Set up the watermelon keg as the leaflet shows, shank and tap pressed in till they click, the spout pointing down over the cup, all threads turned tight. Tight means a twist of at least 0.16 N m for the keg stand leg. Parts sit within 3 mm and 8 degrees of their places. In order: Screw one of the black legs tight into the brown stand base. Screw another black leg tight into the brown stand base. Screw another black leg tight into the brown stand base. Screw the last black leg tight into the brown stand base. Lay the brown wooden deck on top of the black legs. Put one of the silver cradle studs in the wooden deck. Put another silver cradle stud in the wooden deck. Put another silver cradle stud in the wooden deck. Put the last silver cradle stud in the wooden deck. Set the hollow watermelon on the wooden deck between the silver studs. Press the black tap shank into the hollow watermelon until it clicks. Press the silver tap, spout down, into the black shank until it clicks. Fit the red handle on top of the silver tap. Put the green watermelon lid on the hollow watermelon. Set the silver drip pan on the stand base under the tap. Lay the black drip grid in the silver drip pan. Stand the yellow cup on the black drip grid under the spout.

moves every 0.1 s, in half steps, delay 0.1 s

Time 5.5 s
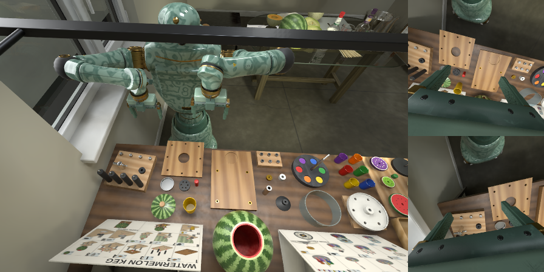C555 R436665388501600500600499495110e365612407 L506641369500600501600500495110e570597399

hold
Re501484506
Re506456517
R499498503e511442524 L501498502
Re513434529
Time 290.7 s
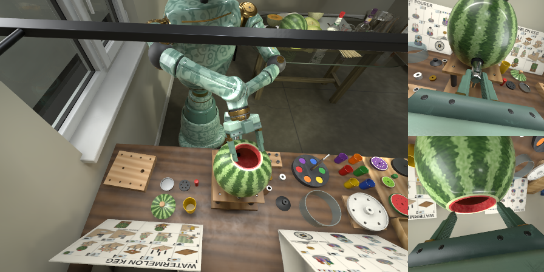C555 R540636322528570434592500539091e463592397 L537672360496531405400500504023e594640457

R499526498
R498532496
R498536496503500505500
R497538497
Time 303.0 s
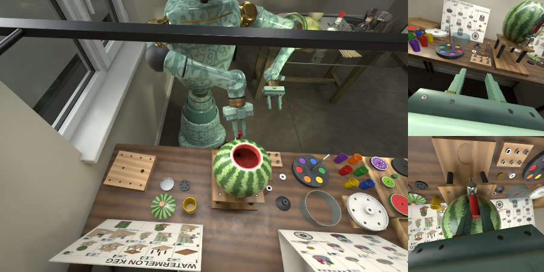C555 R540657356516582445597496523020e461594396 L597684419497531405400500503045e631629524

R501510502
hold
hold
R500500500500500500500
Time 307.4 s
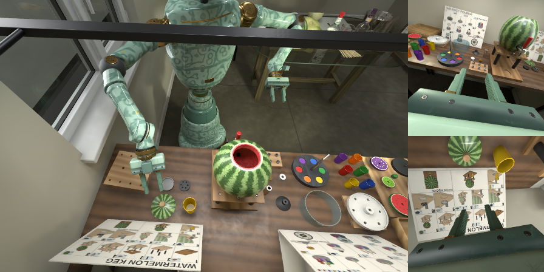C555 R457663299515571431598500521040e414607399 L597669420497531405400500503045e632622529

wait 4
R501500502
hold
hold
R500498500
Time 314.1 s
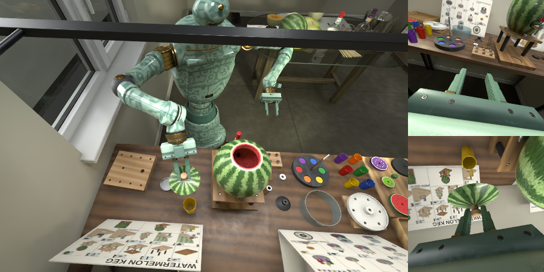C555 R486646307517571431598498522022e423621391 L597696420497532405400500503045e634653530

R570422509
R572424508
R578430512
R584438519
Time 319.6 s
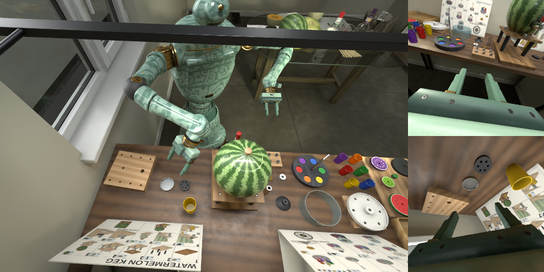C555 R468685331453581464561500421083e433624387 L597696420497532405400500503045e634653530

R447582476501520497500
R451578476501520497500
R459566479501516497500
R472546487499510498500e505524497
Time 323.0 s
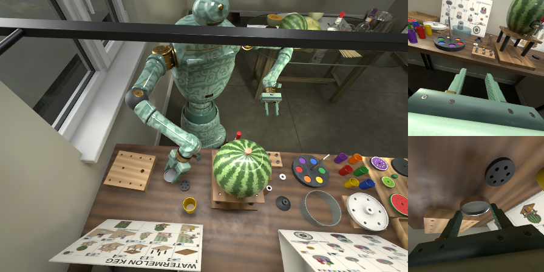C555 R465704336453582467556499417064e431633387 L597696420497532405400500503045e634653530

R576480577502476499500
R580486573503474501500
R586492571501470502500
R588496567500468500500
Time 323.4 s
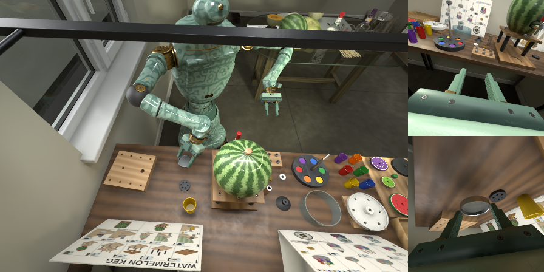C555 R480701350459582460570499428064e434629386 L597696420497532405400500503045e634653530

R592498565502466499500
R595500562502464499500e567488498
R599502556500462500500
R602504545500460500500
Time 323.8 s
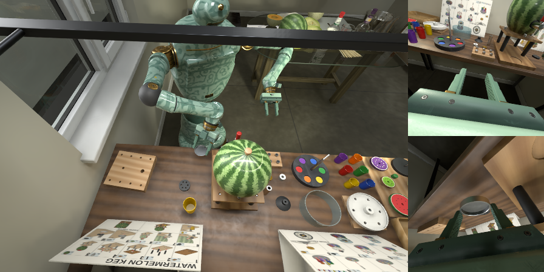C555 R503701366473582449588500453064e452626385 L597696420497532405400500503045e634653530

R608506523500458500500
R610510500500458500500
R607514479500462500500
R599514467499466498500
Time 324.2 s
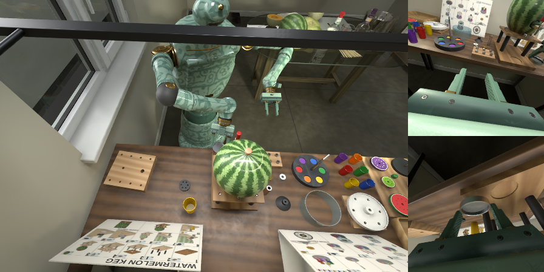C555 R524703368487582444598501478064e464628387 L597696420497532405400500503045e634653530

R575510472499472498500
R548504480499480498500
R524502489
hold
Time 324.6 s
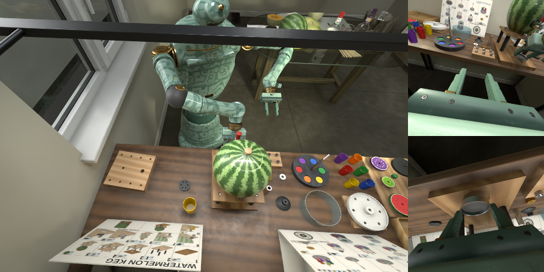C555 R539705362498582443600500496064e473632389 L597696420497532405400500503045e634653530

hold
R498498501500500500500
R499500498
R500510491498502501500
R501520484
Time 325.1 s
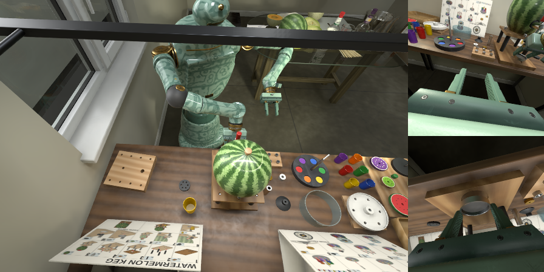C555 R539705362498582442600500496064e473633389 L597696420497532405400500503045e634653530

R500522487498502501500
R499520494e511504504
R500514500
R501510502
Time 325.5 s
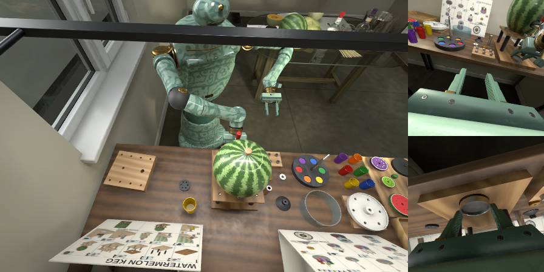C555 R540710359496581442600500494064e475635389 L597696420497532405400500503045e634653530

R498506501
hold
hold
hold
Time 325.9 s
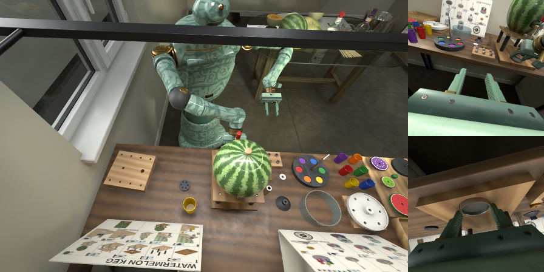C555 R539711359497581442600500495064e475636389 L597696420497532405400500503045e634653530

R500498500
R499498498
hold
R500500500
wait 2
R498500501500500500516
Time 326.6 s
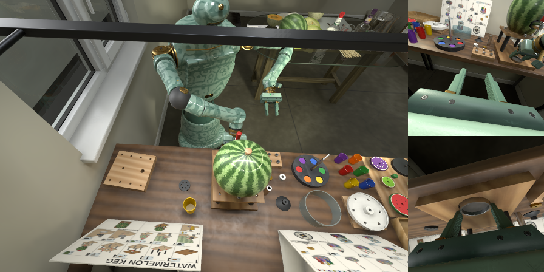C555 R540711359496581441600500494064e475636389 L597696420497532405400500503045e634653530

hold
hold
R500500500
R501496502
R500484513
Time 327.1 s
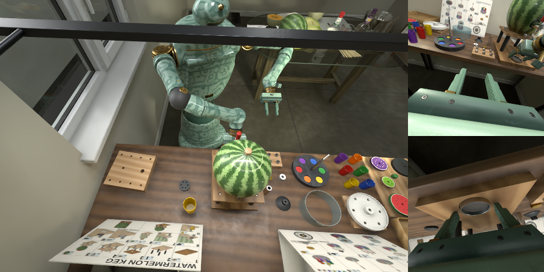C555 R539712359496581442600500494080e475636389 L597696420497532405400500503045e634653530

R493470523500500500494
R463464524
R428468520
R407474512
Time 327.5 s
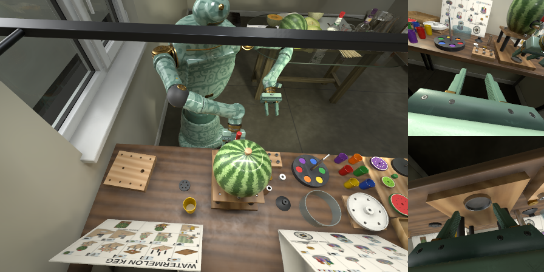C555 R534705363497581441600500495074e468628387 L597696420497532405400500503045e634653530

R398480503
R397488488503500501500
R401496473
R406506458e402506502
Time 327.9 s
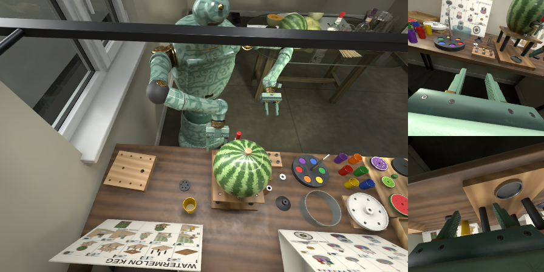C555 R515702363497581441600500495074e452624386 L597696420497532405400500504045e634653530

R412510448502500499500
R419512439
R426510431
R435510422
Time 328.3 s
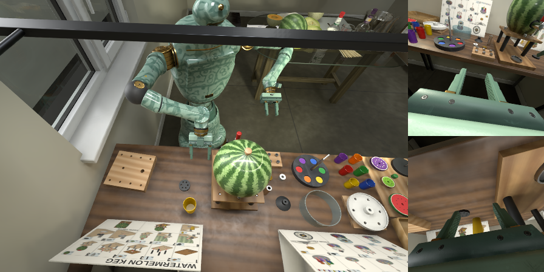C555 R493704349498582442600500495074e428627388 L597696420497532405400500504045e634653530

R445508415501500502500
R453504412
R461502417
R471502436
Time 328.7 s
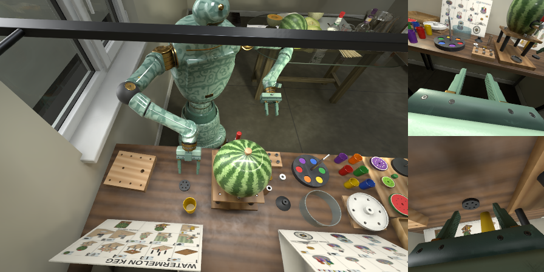C555 R482706330497582443600500495074e423630389 L597696420497532405400500503045e634653530

R481500458
R493498479
hold
hold
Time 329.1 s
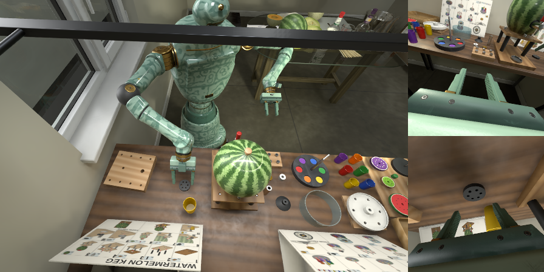C555 R478706322497582443600500495074e423631389 L597696420497532405400500503045e634653530

hold
R501520502499500498500
R503540501
R503544501
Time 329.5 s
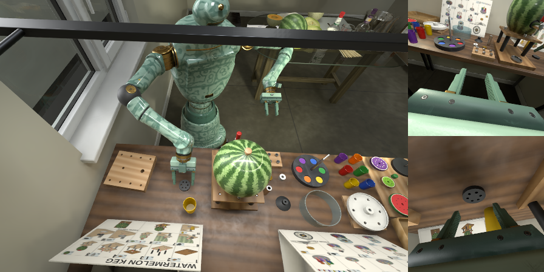C555 R478709322498582442600500495074e423632389 L597696420497532405400500503045e634653530

R501536502
R501520502
hold
R498500501
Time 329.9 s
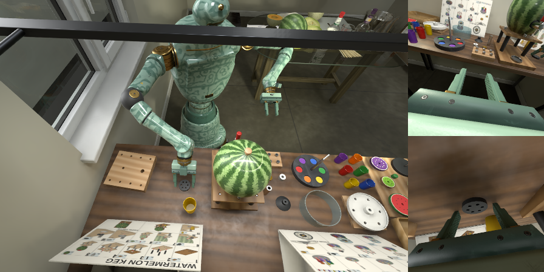C555 R479716322498582442600499495074e425636388 L597696420497532405400500503045e634653530

R498500501502500499474
hold
hold
hold
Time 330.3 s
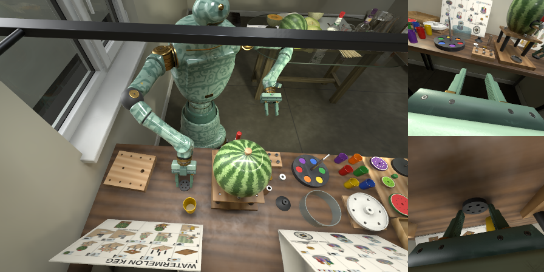C555 R479716322498582443600499495055e425636388 L597696420497532405400500503045e634653530

hold
R500498500498500501492
hold
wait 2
R499480503
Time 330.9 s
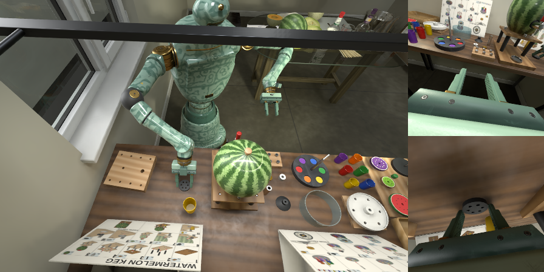C555 R479716322498582442600500495055e425636388 L597696420497532405400500503045e634653530

R502460508
R514456535
R528460564502502499500
R536468582
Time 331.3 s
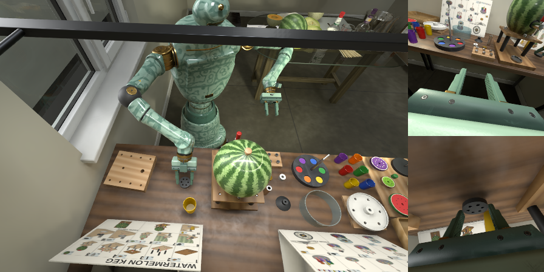C555 R481708327498582442600499495055e423631389 L597696420497532405400500503045e634653530

R544474590
R551480587
R561486580
R574492569
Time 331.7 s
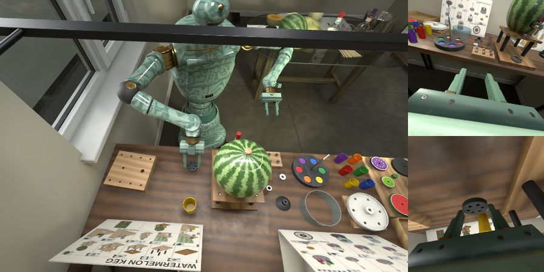C555 R491703346498582443600499495055e429626388 L597696420497532405400500503045e634653530

R585494560
R591498553
R592498546
R596498535
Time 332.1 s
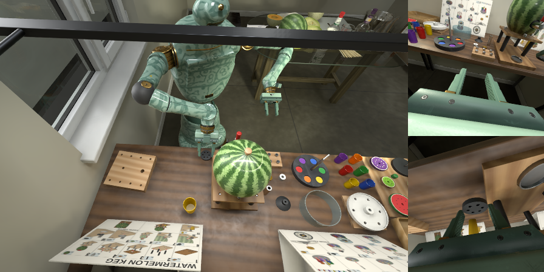C555 R510702359497582443600499494055e449625385 L597696420497532405400500503045e634653530

R599500523
R597502506
R590502494497498499500
R568502490
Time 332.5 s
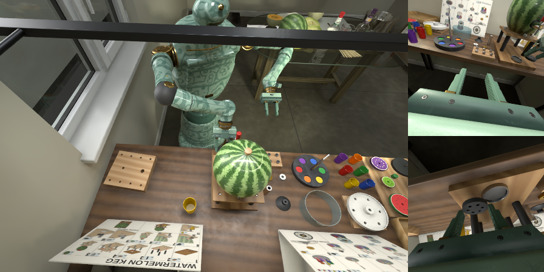C555 R532703363497583444600500494055e469628388 L597696420497532405400500503045e634653530

R544500491
R522500494
hold
hold
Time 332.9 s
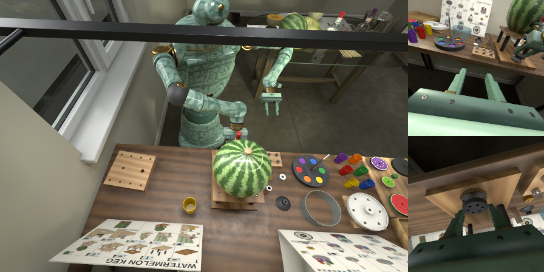C555 R540703362498582443600499495055e474630389 L597696420497532405400500503045e634653530

hold
hold
R498510490502500499500
R494520483
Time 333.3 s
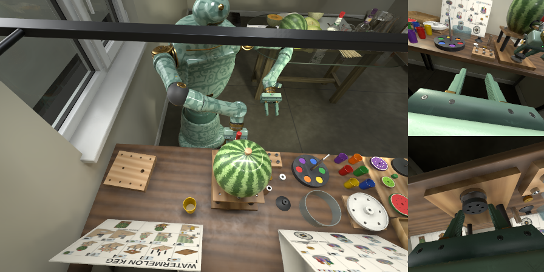C555 R540704361498582443600499495055e474630389 L597696420497532405400500503045e634653530

R496522486
R497522495500498500500
R500516500
R500510500
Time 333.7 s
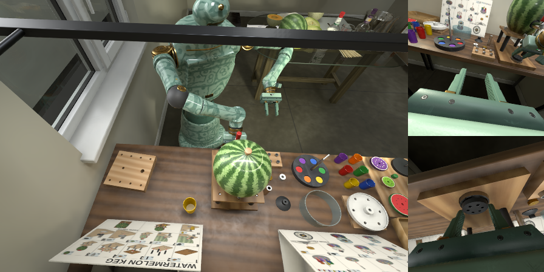C555 R540709359498583444600499496055e474634389 L597696420497532405400500503045e634653530

R498506501
hold
hold
hold
R501498502500500500517
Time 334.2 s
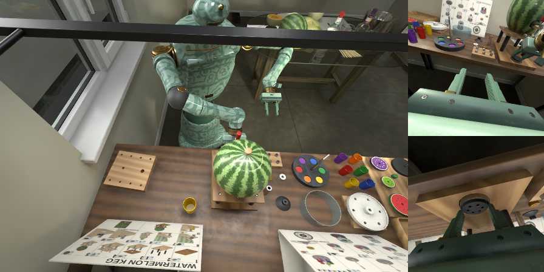C555 R539710359498583444600499496055e474634389 L597696420497532405400500503045e634653530

hold
hold
hold
R499490507
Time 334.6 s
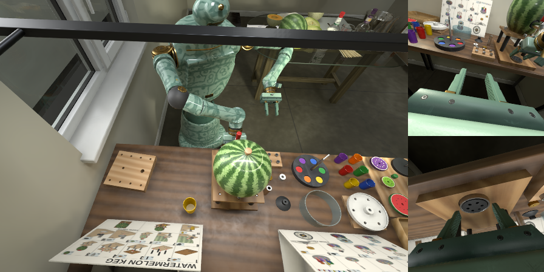C555 R540710359498583444600499496072e474634389 L597696420497532405400500503045e634653530

R499476518
R480466523496500502504
R442464522490502502500
R414472514486502502500
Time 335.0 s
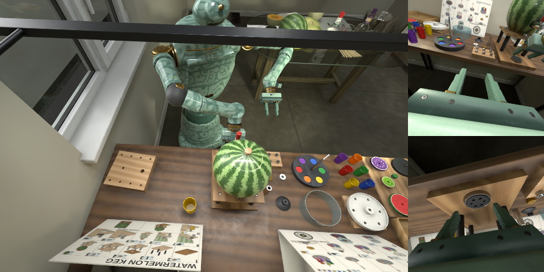C555 R536704363498581442600500496076e472630389 L597696420497532405400500503045e634653530

R400480502487500501500e426472488
R394486490492502502500e406480488
R394492481496502500500
R398496470
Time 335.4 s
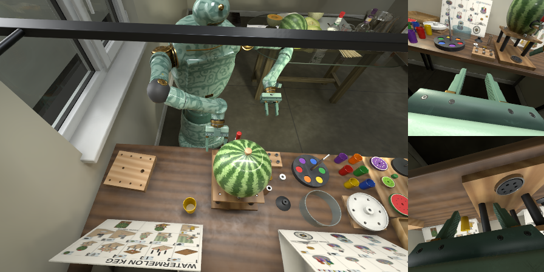C555 R511700361497576435600499495076e450622386 L597696420497532405400500504045e634653530

R402498460
R413498446
R430494429
R450490415
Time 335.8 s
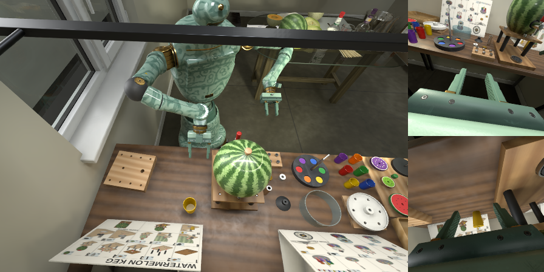C555 R492699348497576435600500495076e430622388 L597696420497532405400500504045e634653530

R469486404498500501500
R482484398
R490484397498500501500
R493486395
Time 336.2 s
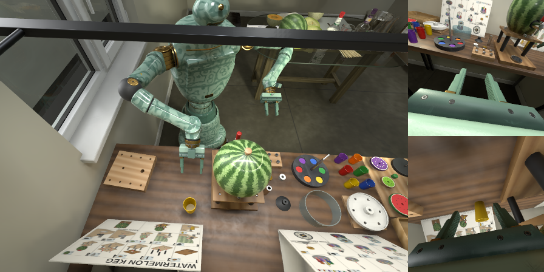C555 R487696326497575434600500495076e428624388 L597696420497532405400500503045e634653530

R495488394498500501500
R499490397
R500492401497500499500
R501494416
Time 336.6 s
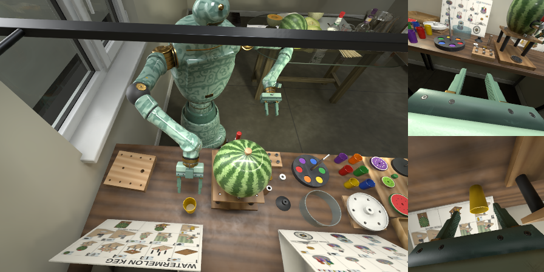C555 R486695303496575434600500495076e437629386 L597696420497532405400500503045e634653530

R502496442
R503496468
R503498488
hold
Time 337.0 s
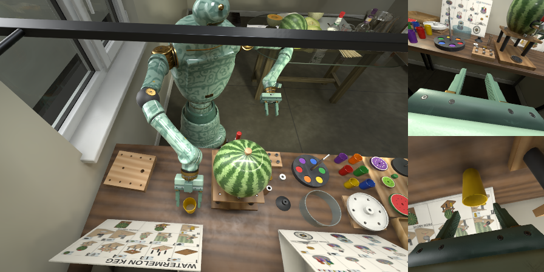C555 R486695294497575434600500495076e444633385 L597696420497532405400500503045e634653530

hold
hold
hold
R501512502
R502526504
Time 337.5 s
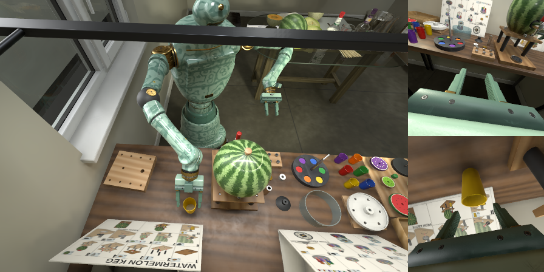C555 R487695294497575433600500495076e444634385 L597696420497532405400500503045e634653530

R504538505499500498500
R503544505
R501538502
R501526502
